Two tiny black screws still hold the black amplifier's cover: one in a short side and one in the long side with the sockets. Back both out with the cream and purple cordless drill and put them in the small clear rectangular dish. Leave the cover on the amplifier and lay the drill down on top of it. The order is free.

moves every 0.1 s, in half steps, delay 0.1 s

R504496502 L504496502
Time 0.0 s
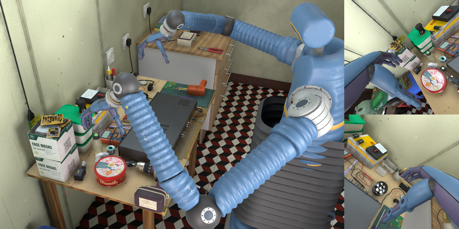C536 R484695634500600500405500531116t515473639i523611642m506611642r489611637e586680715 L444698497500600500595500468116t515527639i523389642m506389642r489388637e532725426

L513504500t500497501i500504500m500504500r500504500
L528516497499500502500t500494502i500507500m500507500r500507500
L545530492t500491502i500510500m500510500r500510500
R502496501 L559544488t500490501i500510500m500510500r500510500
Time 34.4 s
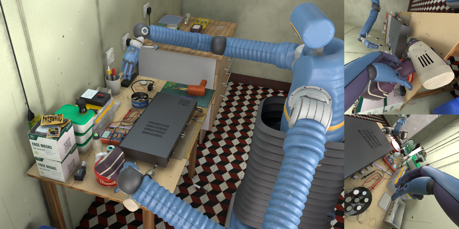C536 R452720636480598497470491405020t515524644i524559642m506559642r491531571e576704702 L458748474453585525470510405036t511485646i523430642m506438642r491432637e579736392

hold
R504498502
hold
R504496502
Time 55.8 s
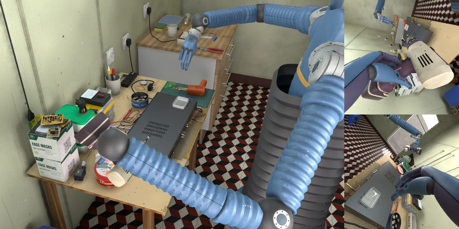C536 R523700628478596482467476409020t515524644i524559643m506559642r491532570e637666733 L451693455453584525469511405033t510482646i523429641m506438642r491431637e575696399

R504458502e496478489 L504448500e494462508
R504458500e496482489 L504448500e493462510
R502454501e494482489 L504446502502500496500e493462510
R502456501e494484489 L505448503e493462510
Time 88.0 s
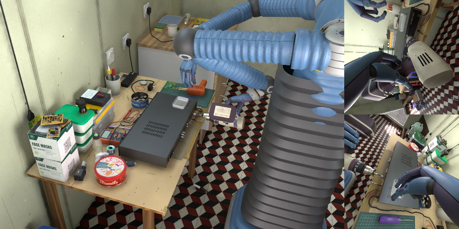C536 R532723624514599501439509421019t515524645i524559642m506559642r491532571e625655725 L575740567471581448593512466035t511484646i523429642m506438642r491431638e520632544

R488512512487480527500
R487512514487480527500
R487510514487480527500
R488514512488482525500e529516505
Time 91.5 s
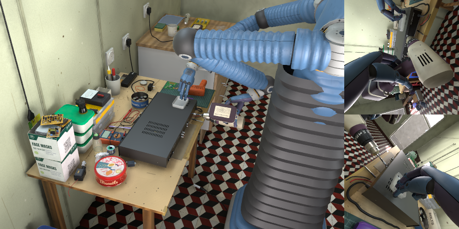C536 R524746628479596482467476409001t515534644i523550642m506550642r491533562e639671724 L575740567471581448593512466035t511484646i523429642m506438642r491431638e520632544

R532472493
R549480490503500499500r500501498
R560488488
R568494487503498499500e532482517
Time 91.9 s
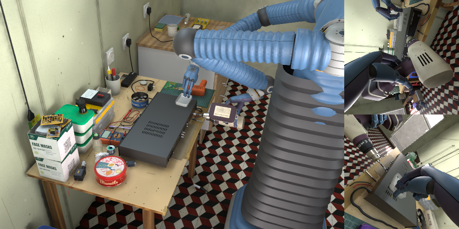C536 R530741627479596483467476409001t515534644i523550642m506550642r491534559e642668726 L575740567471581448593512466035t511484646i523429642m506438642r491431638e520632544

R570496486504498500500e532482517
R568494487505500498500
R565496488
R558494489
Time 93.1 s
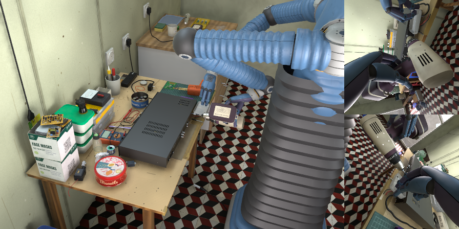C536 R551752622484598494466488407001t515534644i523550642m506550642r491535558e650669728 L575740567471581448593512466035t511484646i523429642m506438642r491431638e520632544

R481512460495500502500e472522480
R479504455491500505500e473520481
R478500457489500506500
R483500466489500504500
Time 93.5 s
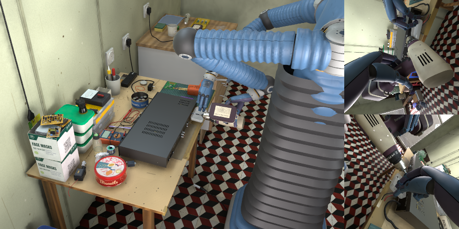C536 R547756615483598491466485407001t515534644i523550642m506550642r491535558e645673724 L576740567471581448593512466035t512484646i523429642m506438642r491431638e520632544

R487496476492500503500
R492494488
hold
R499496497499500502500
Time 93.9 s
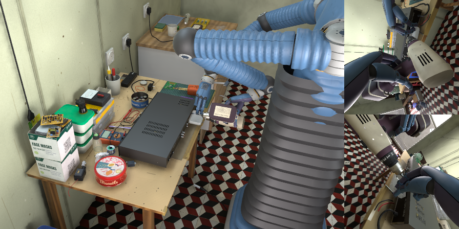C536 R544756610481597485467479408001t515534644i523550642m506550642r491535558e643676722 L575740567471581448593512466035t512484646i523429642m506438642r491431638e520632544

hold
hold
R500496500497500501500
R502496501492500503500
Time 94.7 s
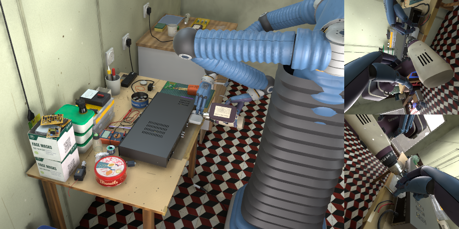C536 R544756610478595479467472410001t515534644i523550642m506551642r491535558e645676723 L576740567471581448593512466035t512484646i523429642m506438642r491431638e520632544

Lt501473499
L504490500
L505490498
Rt499507500i500497499r500501499 L508490497
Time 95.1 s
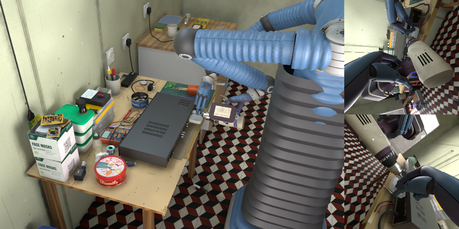C536 R544756610477594475468468411001t515534644i523550642m506550642r491535558e647677723 L576740567471581448593512466035t512483646i523429642m506438642r491431638e520632544

hold
L507490499
L508490497
L511490496e504498511
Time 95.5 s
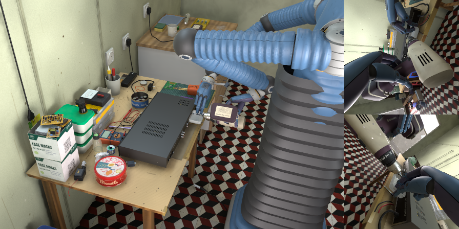C536 R544756610476594475468468411001t515534644i524550642m506551642r491536557e647677723 L577740567471581448593512466035t512483646i523429642m506438642r491431638e520633545

L513490495e506496516
L515490496e509496519
R500496500 L516490494e509496519
L516488494e509494519
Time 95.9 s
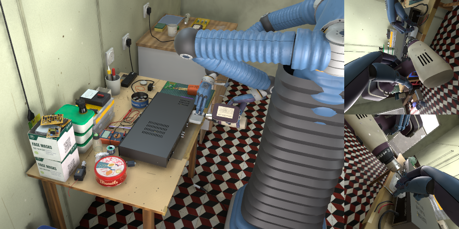C536 R544756610477594475468468411001t515534644i524550642m506551642r491536557e647677723 L579740566471581448593512466035t512483646i523429642m506438642r491431638e521633547

Le505494513
hold
hold
R508494506
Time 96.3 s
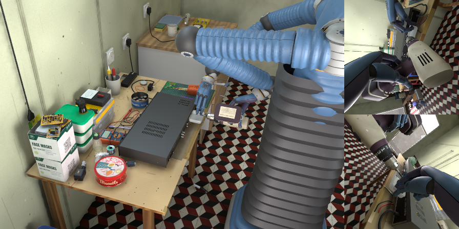C536 R544756610476594475468468411001t515534644i524550642m506551642r491536557e647677723 L581739565471581448593512466035t512483646i523429642m506438642r491431638e522632549

R517492517
R522492528503500499500
R525490536e528478520 L504490500
R524482538 Lt500474499
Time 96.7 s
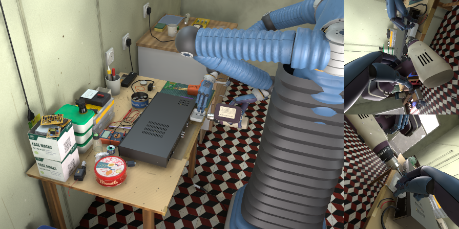C536 R546756614477594475468469411001t515534644i524550642m506551642r491536557e651675725 L580739565471581448593512466035t512483646i523429642m506438642r491431638e522632549

R522474534
R515460520
R508446506
R504444500
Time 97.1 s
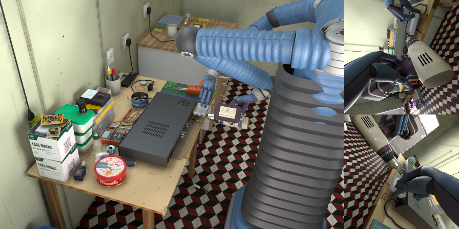C536 R550751621477594476468469411001t515534644i524550642m506551642r491536557e656670729 L581739565471581448593512467034t512482646i523429642m506438642r491431638e522633549

R503450499
R487468500
R469486505e478498496
R453496511
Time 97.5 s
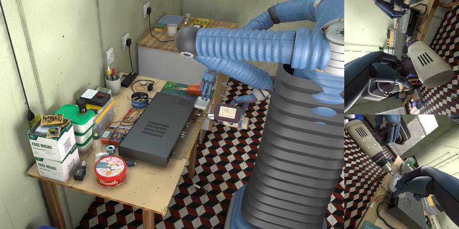C536 R550742622477594476468469410001t515534644i524550642m506551642r491536557e657666731 L581739565471581448593512466034t512482646i523429642m506438642r491431638e522633549

R446496512503500499500
R444496512
R444496512
R456506510
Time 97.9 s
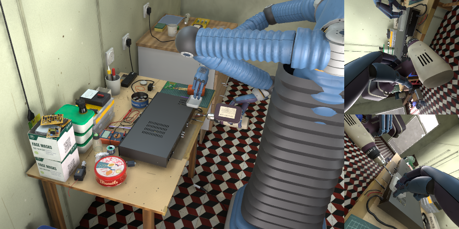C536 R539742625478595476468470410001t515534644i524550642m506551642r491536557e650667729 L581739565471581448593512466034t512482646i523429642m506438642r491431638e522633549

R468514507
R483518503
R492516503t500505500i499498499m500497499
R498510499t500502500i500499500m500499500
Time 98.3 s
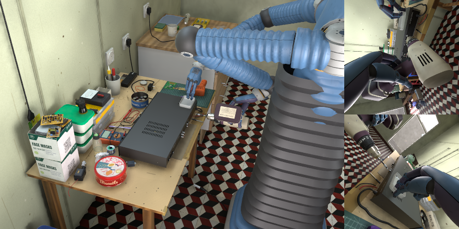C536 R532745627478595477468470410001t515534644i524550642m506551642r491536557e646670726 L581739565471581448593512466034t512482646i523429642m506438642r491431638e522633549

Rt500499500i500501500m500501500
hold
Rt500499500m500501499
Rt500498501i500501500m500501500
Rt500496501i500503500m500503500
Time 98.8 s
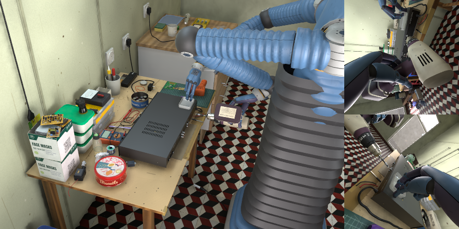C536 R531747627477595477468470410003t515533644i524551643m506552642r491536557e646671726 L581739565471581448593512467034t512482646i523429642m506438642r491431638e522633549

Rt500491501i500508500m500506500r500498504
Rt500488500r500498506
Rt501487500r500498506
Rt501487499r500499507
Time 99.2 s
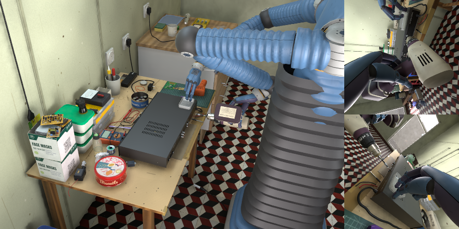C536 R531746627477595477468470410015t514529645i524559643m506558642r491534562e646671726 L581739565471581448593512467034t512482646i523429642m506438642r491431638e522633549

Rt501489499r500498506
R503502499t501490499r500498505
Rr500499503
Rt500494499
hold
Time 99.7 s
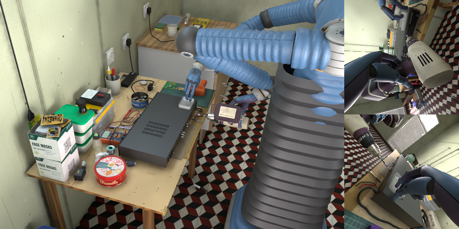C536 R531746627477595477468470410022t515522644i524559643m506558642r491531570e646671726 L581739565471581448593512466034t512482646i523429642m506438642r491431638e522633549

hold
Rt500495499
R503498499
R503482499t500496499
R503462497e496478509
R508442493t500499500e499470513
R514432489t500502500
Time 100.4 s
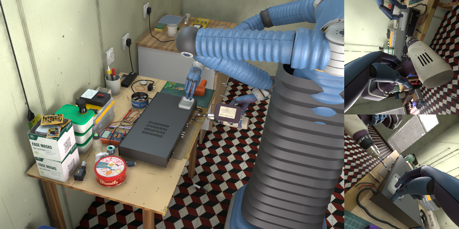C536 R531743627477595477468470410023t515521644i524559643m506558642r491531570e646669727 L581739565471581448593512466034t512482646i523429642m506438642r491431638e522633549

R522434486t500503500
R523442484
R517464488
hold
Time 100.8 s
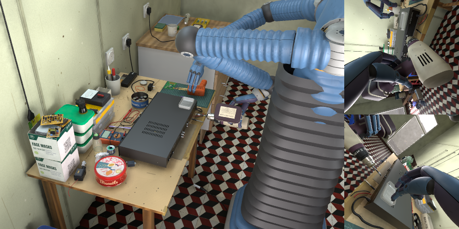C536 R535731625477595477468470410020t515523644i524559643m506559642r491531570e647663730 L581739565471581448593512467034t512482646i523429642m506438642r491431638e522633549

R502494496
hold
hold
Lt499475498r499504500
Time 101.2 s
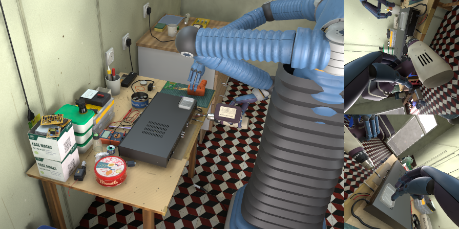C536 R536729624477595477468470410020t515524644i524559643m506559642r491531570e648662730 L581739565471581448593512466034t512482646i523429642m506438642r491431638e522633549

hold
Rt518509500i501513503m500507503r500500502
Rt548531490i504547501m501528509r500498520
Rt558555471i504582482m500569503r496530561
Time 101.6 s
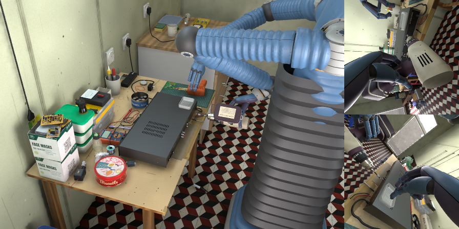C536 R536729624477595477468470410022t528529645i525569645m506564645r491531573e648662730 L581739565471581448593512466035t510484646i523429642m506438642r491430638e522633549

Rt537568453i501578468m498596477r492596560 Lt502473499r498506499
Rt501563451i498543475m497575468r492622519
Rt485538470r496589481
Rt488514490i500507493m499505495r499535479
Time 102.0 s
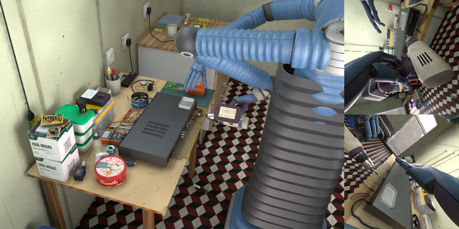C536 R536729624477595477468470410034t574611590i527654618m504666624r483640631e648662730 L581739565471581448593512466035t511483646i523429642m506438642r490431638e522633549

Rt495500503i501501499m500487511r499510491
Rt495491512i502486512m500431528r501471518
Rt487484517i503475520m501377495r506402515
Rt476479516i503471520m501388440r509375464
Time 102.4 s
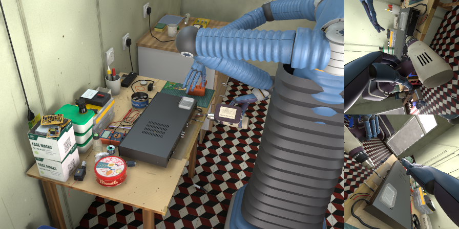C536 R536729624477595477468470410006t563611594i528648624m504618648r483636633e648662730 L581739565471581448593512466035t511483646i523429642m506438642r490431638e522633549

Rt477484509m501441425r507417422
Rt485490504i500490505
Rt494495502i499492504m500500488
Rt497497502m500501493r500501494
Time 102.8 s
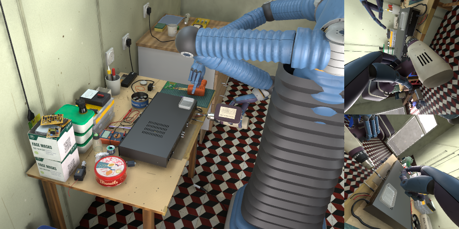C536 R536729624477595477468470410000t537592607i530623639m506529573r492528564e648662730 L581739565471581448593512466035t511483646i523429642m506438642r490431638e522633549

R502496496503502499500m500502495
R501492494505506494500t499500499m500501496
R502488490507510485500 L500492500
R505484485510514478500
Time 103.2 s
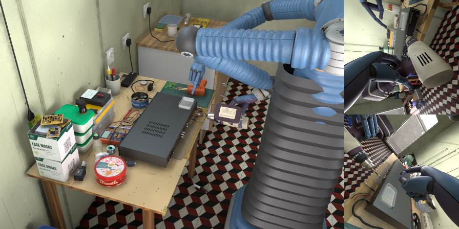C536 R536728624480596479464473411000t535590608i529618642m506531568r492529561e647661730 L581739565471581448593512467035t511483646i523429642m506438642r490431638e522633549

R506482483512518475500 L500492500
R506478483514520474500
R508480484515522472500 L500490500
R507478481514522469500e450482488 L499490502
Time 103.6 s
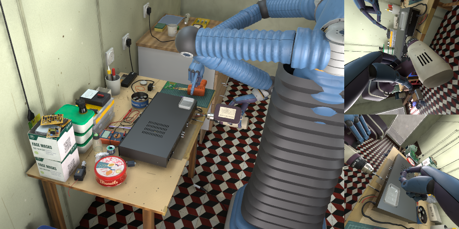C536 R537726622496599489449488415000t535590607i529618642m505531567r492529561e640658729 L580740565471581448593512466035t511483646i523429642m506438642r490431638e522632549

R507480481514522469500e449482487 L499492502505498503500e496504489
R504480482513522471500 L500492500
R506482483515522472500
R506480483515520472500 L500490500
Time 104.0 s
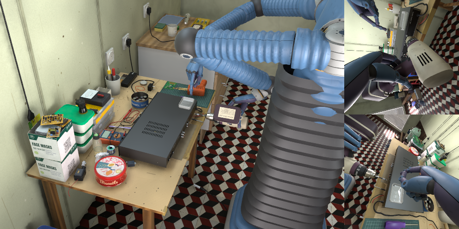C536 R539723619516599497436508424000t535590607i529618642m505531567r492529561e630654727 L580740565472581449594512467035t511483646i523429642m506438642r490431638e521633548

R506480483514520469500 L499492502
R506482483514522469500
R506484483513522471500 L500492500
R505484485515520472500 L500490500504500502500e496504489
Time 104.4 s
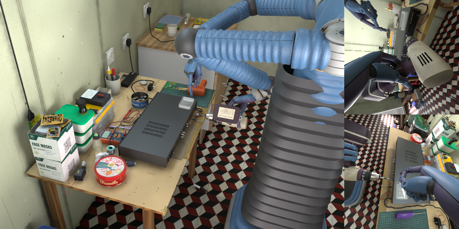C536 R541719616537593503429530436000t535590607i529618642m505531567r492529561e619652723 L579740566472581449594512467035t511483646i523429642m506438642r490431638e521633547

R505482485515520472500 L500490500i498518494r500506498e493504486
R506484483514522469500 Le497502492
R506484483514522469500 L500490500
R508488477513520471500
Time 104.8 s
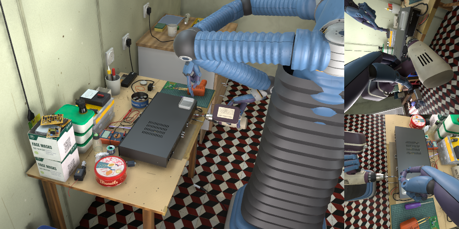C536 R543716614557582504429551451000t535590607i529618642m505531567r492529561e610650718 L579740566472581449594512467035t511483646i523429642m506438642r491431638e521634545

R509494471515520472500 L500492500504498502500
R509494467515522472500 L500492500
R510494465513522471500
R509496467513520471500e456502462
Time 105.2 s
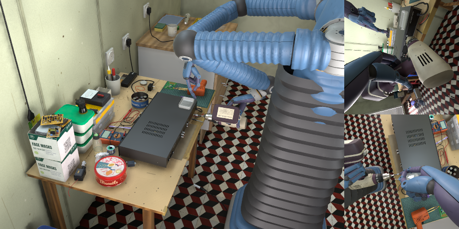C536 R546714608573568501436569468000t535590607i529618642m505531567r492529561e600649711 L578740566473582449594511468035t511483646i523429642m506438642r491431638e520634545

R511498466513520471500e458502463 L502490501
R510498465515520472500
R511496467515522472500 L500490500
R511496467513522471500
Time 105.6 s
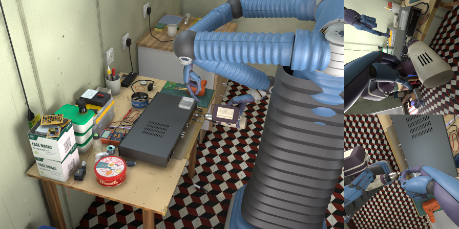C536 R548713601586551495449584484000t535590607i529618642m505531567r492529561e592650704 L578740566473582449594511468035t511483646i523429642m506438642r491431638e520634545

R511498467513522471500
R513498466513520471500
R513496466514520469500
R512498468514522469500
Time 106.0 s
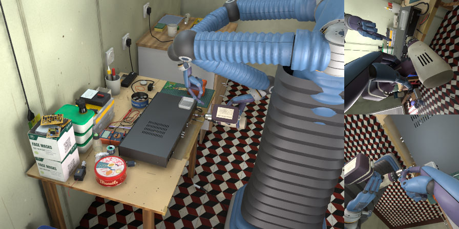C536 R551712594593533485466594499000t535590607i529618642m505531567r492529561e587652698 L578740566473582449594511468035t511483646i523429642m506438642r491431638e520634545

R513498466513522471500
R515498467513520471500
R517498468515520472500
R524510467514518475500
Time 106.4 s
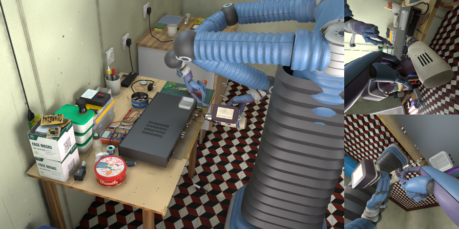C536 R553711587595514473488599512000t535590607i529618642m505531567r492529561e584656693 L578740566473582449594511468035t511483646i523429642m506438642r491431638e520634545

R535526468510516478500e500526485
R543540474506510487500
R544542481
R538538485 L502492501
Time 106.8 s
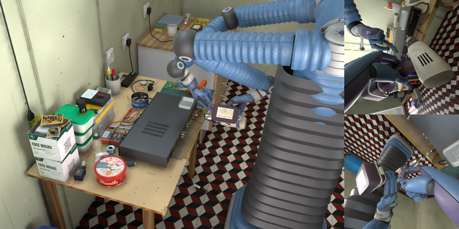C536 R560717581593504465502598518000t535590607i529618642m505531567r492529561e584660690 L578740566473582449594511468035t511483646i523429642m506438642r491431638e520634545

R527528488
R514514493
hold
hold
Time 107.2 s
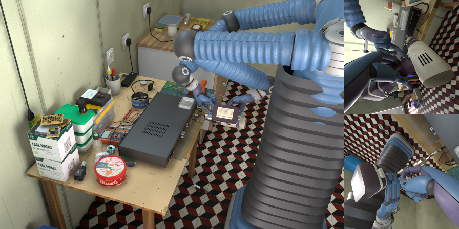C536 R565723579593504465502598518000t535590607i529618642m505531567r492529561e586665690 L578740566473582449594511468035t511483646i523429642m506438642r491431638e520634545

hold
R495494497500502500500 L502488501
R489494499 L500486500
hold
L497490501
